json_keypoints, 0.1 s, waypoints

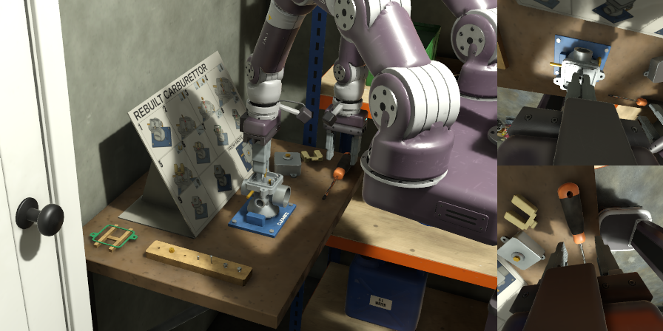R 372 -292 62, -1 1 -100, -99 -15 0, 50. L 446 -31 128, -1 1 -100, 17 -99 -1, 6. Base. Camera -231 1104 852, 46 -74 -48, -84 -54 3
{"right": {"points": [372.3, -292.5, 182.3, 406.0, -286.4, 62.2, 337.1, -297.1, 62.5]}, "left": {"points": [446.4, -32.5, 247.5, 447.8, -43.9, 127.4, 443.5, -18.6, 127.7]}, "base": [0.0, 0.0, 0.000]}

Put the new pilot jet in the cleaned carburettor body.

{"right": {"points": [372.0, -291.7, 182.4, 405.7, -285.7, 62.2, 336.8, -296.3, 62.6]}, "left": {"points": [446.4, -32.8, 253.6, 447.8, -44.5, 133.4, 443.3, -18.4, 133.7]}, "base": [0.1, -0.2, 0.000]}
